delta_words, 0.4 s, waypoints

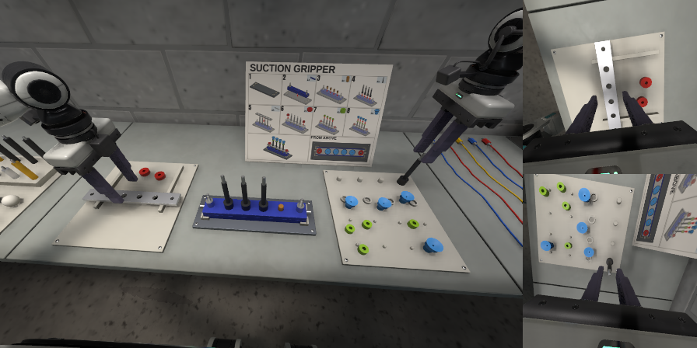R 423 327 375, 0 100 0, 6 0 100, 30. L -355 387 308, 0 100 0, 6 0 100, 60. Base. Head 3 47. Camera 445, 0 74 68, 100 0 0

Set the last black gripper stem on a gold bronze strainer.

R down 37 tipaway 0 L right 0
